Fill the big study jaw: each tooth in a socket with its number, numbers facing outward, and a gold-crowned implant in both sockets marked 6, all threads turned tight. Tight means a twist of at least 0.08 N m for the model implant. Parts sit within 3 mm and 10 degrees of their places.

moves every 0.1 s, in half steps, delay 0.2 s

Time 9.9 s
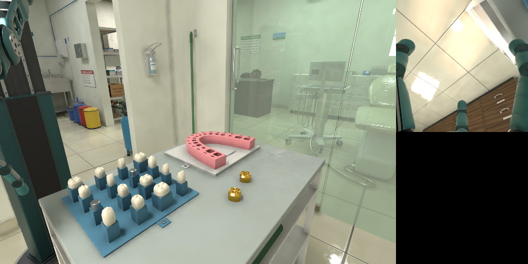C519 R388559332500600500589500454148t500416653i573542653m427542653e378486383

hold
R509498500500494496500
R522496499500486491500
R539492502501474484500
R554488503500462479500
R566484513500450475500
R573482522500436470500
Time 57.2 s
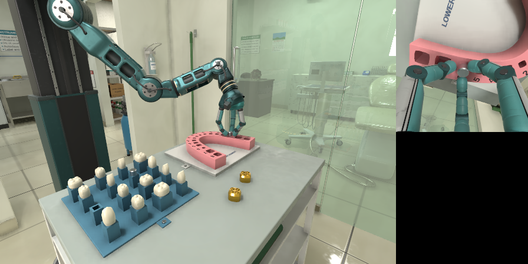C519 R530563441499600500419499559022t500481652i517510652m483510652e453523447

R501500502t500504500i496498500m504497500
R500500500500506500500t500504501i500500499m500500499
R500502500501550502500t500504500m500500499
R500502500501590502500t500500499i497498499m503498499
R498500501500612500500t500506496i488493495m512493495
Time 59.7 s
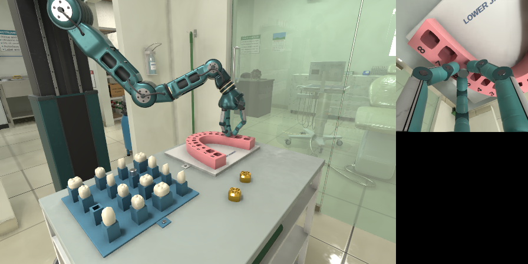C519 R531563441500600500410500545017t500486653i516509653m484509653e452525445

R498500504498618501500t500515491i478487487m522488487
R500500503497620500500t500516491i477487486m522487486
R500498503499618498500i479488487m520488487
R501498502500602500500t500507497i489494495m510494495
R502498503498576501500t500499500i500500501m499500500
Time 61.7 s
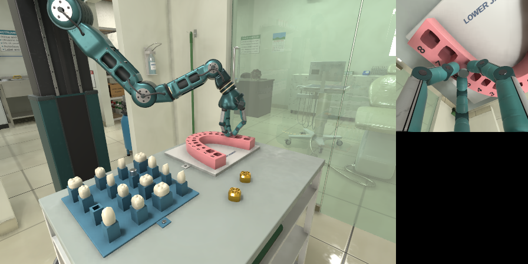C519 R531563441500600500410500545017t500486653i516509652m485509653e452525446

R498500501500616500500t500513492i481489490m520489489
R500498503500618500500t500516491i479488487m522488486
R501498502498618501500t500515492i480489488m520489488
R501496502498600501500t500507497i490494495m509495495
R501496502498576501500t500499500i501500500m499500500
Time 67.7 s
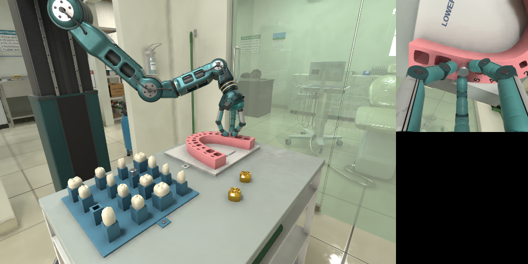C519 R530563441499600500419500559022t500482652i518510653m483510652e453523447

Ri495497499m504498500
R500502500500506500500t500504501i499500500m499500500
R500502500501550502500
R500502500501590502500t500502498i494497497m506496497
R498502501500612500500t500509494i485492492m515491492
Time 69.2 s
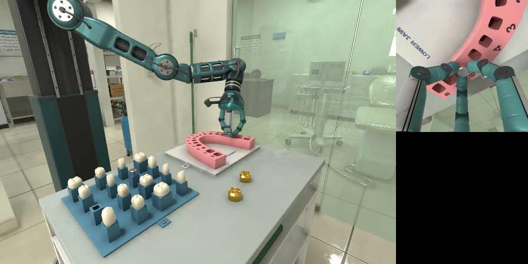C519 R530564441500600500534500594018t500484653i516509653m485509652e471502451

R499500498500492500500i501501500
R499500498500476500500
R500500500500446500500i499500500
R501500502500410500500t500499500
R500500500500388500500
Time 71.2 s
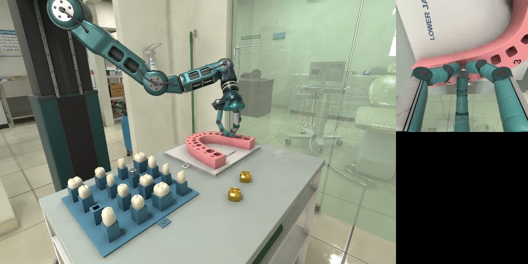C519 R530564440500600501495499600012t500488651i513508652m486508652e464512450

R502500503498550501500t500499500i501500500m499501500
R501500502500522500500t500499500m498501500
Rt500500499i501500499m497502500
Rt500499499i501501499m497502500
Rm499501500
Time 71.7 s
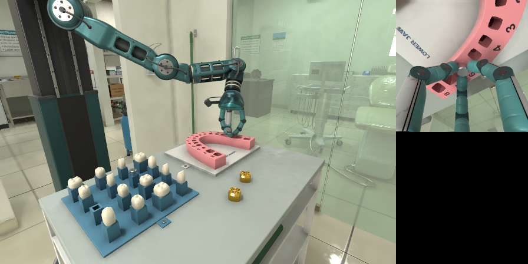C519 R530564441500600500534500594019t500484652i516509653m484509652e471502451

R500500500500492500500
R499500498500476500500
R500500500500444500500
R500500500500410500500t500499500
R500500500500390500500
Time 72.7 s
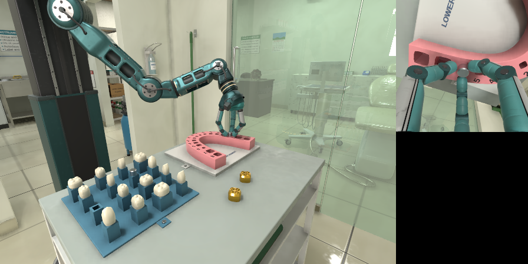C519 R530563441499600500419499559022t500481652i517510652m484510652e453523447

R500500500t500505500i496498500m504498500
R500500500502506499500t500505500i501500500m499500500
R498502501503552500500t500505500
R498502501501590502500t500503498i494496497m505497497
R498502501498612501500t500509494i484491492m514492493
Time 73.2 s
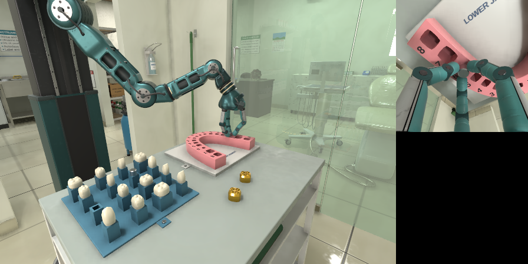C519 R531563441500600500411500545017t500487653i516510653m485509652e452525446

R498500501498618501500t500515491i477487487m520488488
R498500501500620500500t500516491i477487486m520488488
R500500500500620500500i479488487m519489489
R500498503498604501500t500507497i489494495m509495496
R501498504498580501500t500499501i500500501m501500500
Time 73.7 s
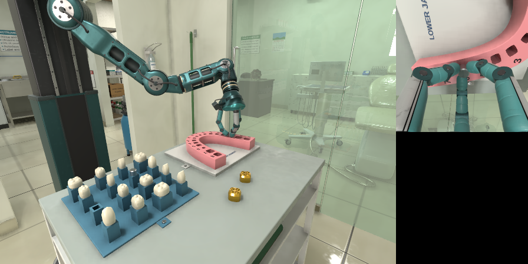C519 R530564440501600501506499600012t500488652i514508652m487507652e464512450

R501500504498548501500t500498501i501500500m499500500
R501500504498520501500t500498499i501501499m499501499
Rt500498499i501501499m498501499
Ri501501499m498501500
Rt500499499
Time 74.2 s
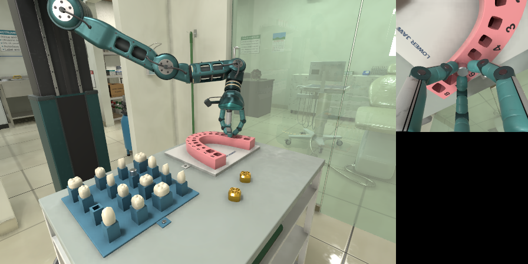C519 R530564441500600499534500594018t500483652i517510652m486508651e471502451

R499490498
R499476498500494500500
R499458498499482498500t500495500i503502500m496502500
R498442497496468498500t500495501m495503501
R494440477494466499500t500496501
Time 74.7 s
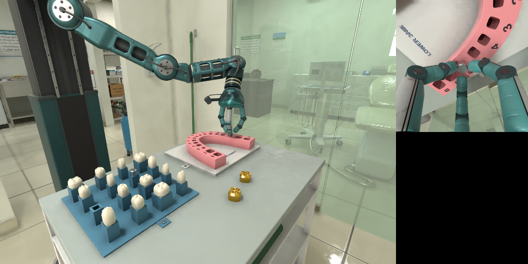C519 R530558441500600499529501596022t500481651i518510652m484509652e469504451

R490448445496472501500
R473466420499478498500t500499500
R446486412499484498500
R424500413499488498500
R414500420500488500500
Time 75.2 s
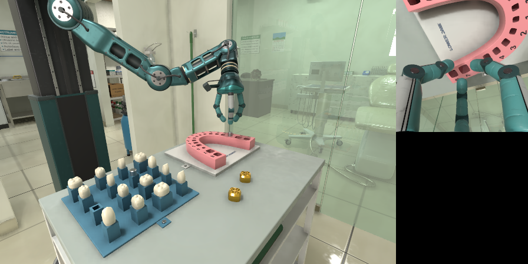C519 R522547423503600497503503600030t500477652i520512652m480511652e462515444

R409500426498488501500
R407500431498488501500
R406502432500490503500
R405500435501490504500
R404500436501490504500
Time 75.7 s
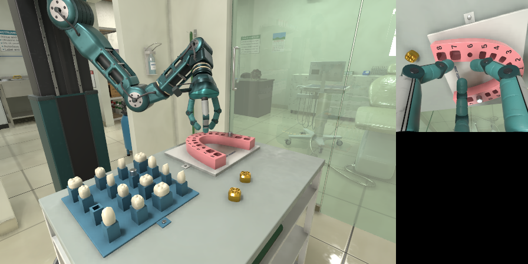C519 R497547403503600497493503600030t500477652i520512652m480511652e444530434

R402500437501490504500
R401500435502488503500
R404500436502486503500
R407502433501484502500
R411506432501484502500
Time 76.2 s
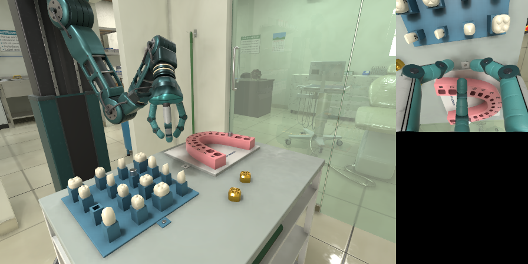C519 R472547387501600499482501598030t500477652i520512652m480511652e428537427

R424522443501486502500
R444542458498490501500
R469550476498494501500
R488550491
R499546498
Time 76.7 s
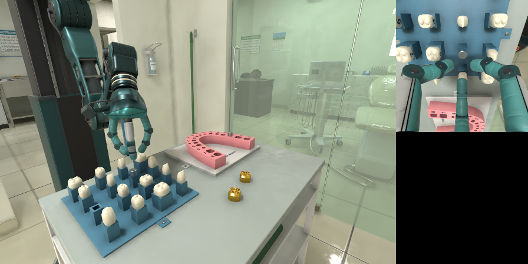C519 R455555374500600500471500596030t500477652i520512652m480511652e415541426

R503540500
R500532500
R500524500
R500514500
R500506500
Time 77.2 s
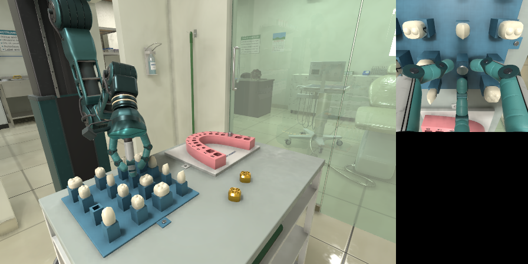C519 R454565374500600500471500596030t500477652i520512652m480511652e410543430

hold
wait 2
Rt500504500i497498500m504498500
hold
Rt500504500i497498500m504497500
Rt500504500i496498500m504497500
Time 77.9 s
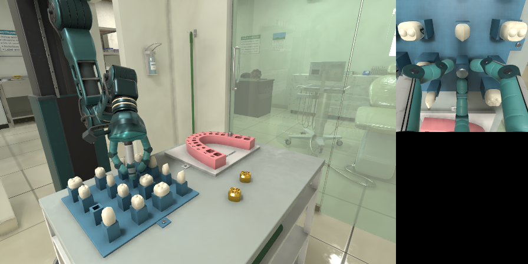C519 R454566374500600500471500596025t500480652i518511652m482510653e410543430

Rt500504500m504497500
Rt500504500i496498500m505497500
Rt500502500i496498500m501500500
Rt500503498i496498498m505497497
Rt500508496i490494494m511494493
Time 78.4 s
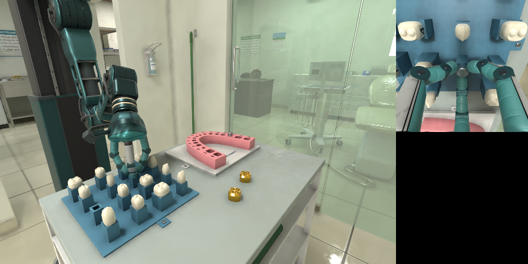C519 R454566374500600500471500596016t500484653i515509653m486508653e410543430

Rt500509496i489494494m512493493
hold
hold
R500498500
R500492500i490494494e500492500
R500478500e498478501
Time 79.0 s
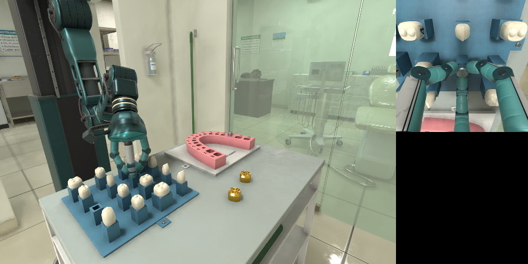C519 R454566374500600500471500596014t500485652i514508652m488507652e410543430

R500466500e498464501
R500456500e500458500
R500446500e505456496
R500446500e505458496
R500454500e502458499
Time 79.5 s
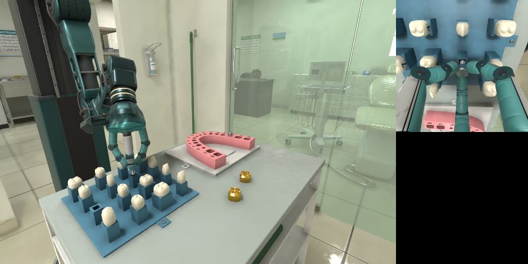C519 R454557374500600500471500596014t500485652i514508652m488507652e410533430

R500460500e498458501
R500460500e498458501
R501458502e500458500
R500460500e498458501
R500458500e498458501
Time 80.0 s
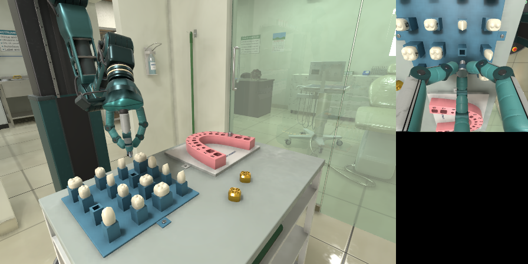C519 R454544374500600500471500596014t500485652i514508652m488507652e410522430

R500458500e498458501
R500460500e498458501
R500466500e495460504
R500478500e494468505
hold
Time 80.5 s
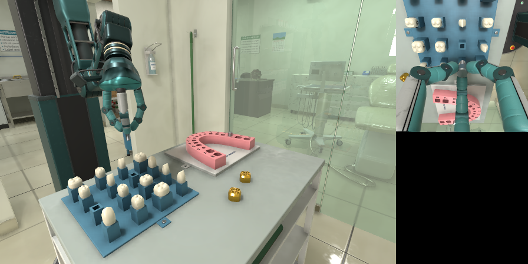C519 R455532374500600500471500596014t500485652i514508652m488507652e410510430

hold
R500498500
hold
hold
R510502510500494500500
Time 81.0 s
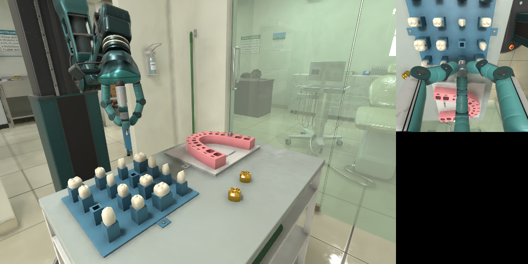C519 R455531374500600500471500596014t500485652i514508652m488507652e410508430

R523506520500488500500
R538512529500482500500
R551514539500476500500
R564518552502470499500
R574522559502464499500
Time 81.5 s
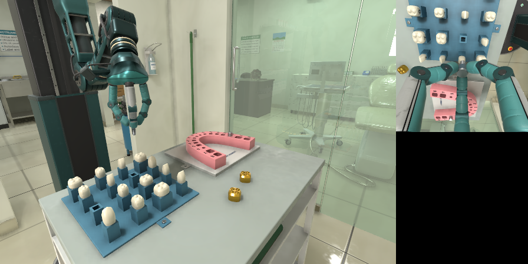C519 R462534380500600500459500591014t500485652i514508652m488507652e410508432

R582524563499460498500t500509495i489493494
R586526567499458498500t500510495i488492493m513492493
R588526570502458499500t500511494i486491492m514492492
R588526570502458499500t500512494m515491491
R582528563502460499500i485491491
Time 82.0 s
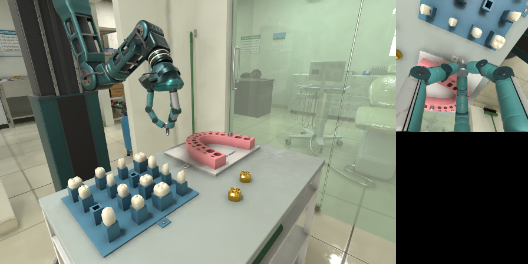C519 R482540396499600499431500573014t500485652i514508652m488507652e416508435

R572530556502464499500
R556532542500472497500
R542534531500480497500
R524534517500488497500
R509530508
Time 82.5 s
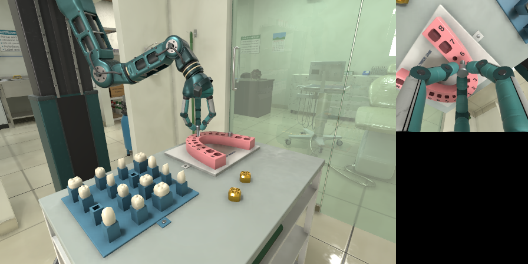C519 R501548411499600500412500547013t500485652i514508651m488507652e424505436

R502526503t500510495i488492493m512493493
R500520500t500508496i490494495m510494495
hold
hold
R500500500
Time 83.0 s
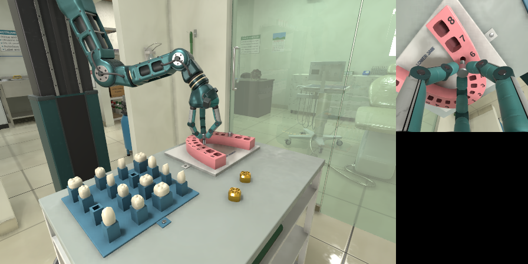C519 R504555413500600500410500544014t500485652i514508652m488507652e424506436

hold
hold
R500504500
R499506498501498502500
R499508498
R500510500500500500500
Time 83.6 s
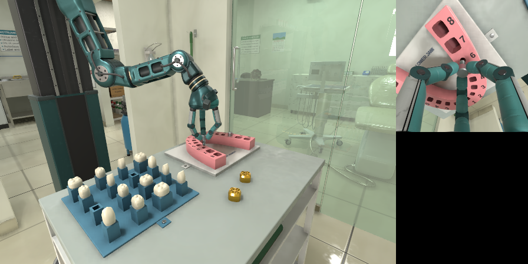C519 R503556412500600500410500543014t500485652i514508652m488507652e424506436

R500512500
R500512500
R500510500
R500510500
R500512500
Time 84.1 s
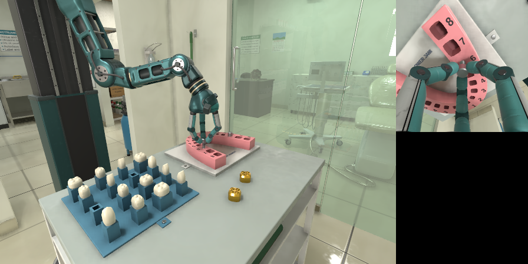C519 R503559412500600500410500543014t500485652i514508652m488507652e424506436

R500512500
R500508500
hold
hold
Ri489493494m512494494
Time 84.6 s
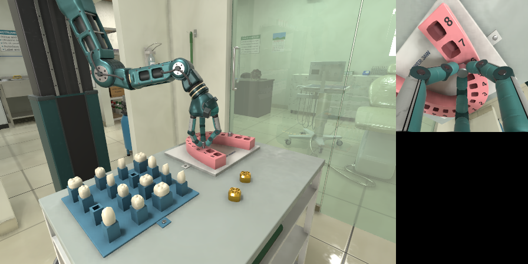C519 R503562413500600500410500543014t500485652i514508652m487507652e423506436

R500498497i489493494
R500498497500510500500t500509496i488492493m513493493
R502498499500526500500t500510495i486492492m514492492
R502498499500552500500t500511495i486491492m515492491
R500500500500584500500
R500500500500604500500t500510495
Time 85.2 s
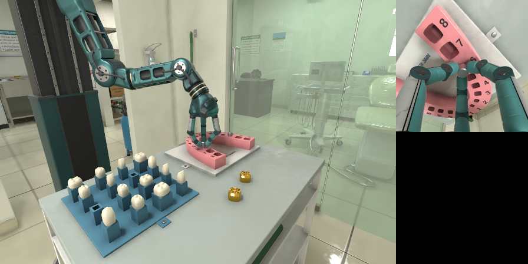C519 R503562413500600501421500561014t500485651i514508652m487507652e425505437

R500500500498612501500
R500498500498616501500
R500498500500618500500
R501498502500618500500
R501498502501616502500
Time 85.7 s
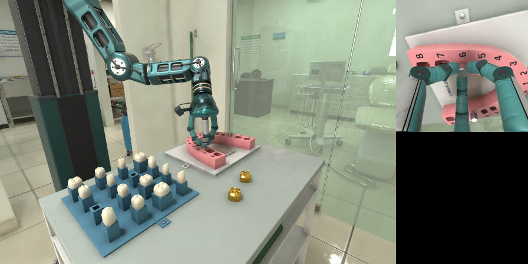C519 R503562412501600500513500599014t500485652i514508652m488507652e440498438

R500498503501606502500t500506497i492495496m508496496
R500498503501582502500t500501500i499500500m501500500
R500498503501546502500t500499500i501500500m499500500
R500498503500502500500t500499500i501501500m499501500
R501500502502458499500t500499499i502501499m499501499
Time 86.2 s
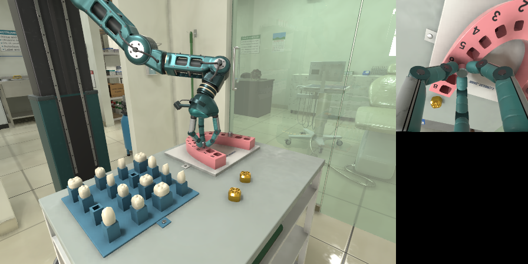C519 R503562412500600500582500558017t500483652i515509652m486508653e455487433

R501500502502416499500
R500500500500390500500t500500499i501500500
R499500498500382500500
R500500500499382498500i499500500
R499500498499382498500
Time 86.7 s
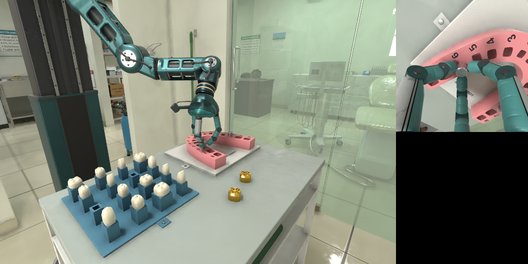C519 R504562413499600501508499600019t500482651i516510652m485508652e442497437

R499500498499384498500m498501500
R499500498500386497500
R500498500500398497500t500502501i498499501m503498501
R500498500500420497500i497499501m503498501
R502500499502452499500t500503501i497498501m504498501
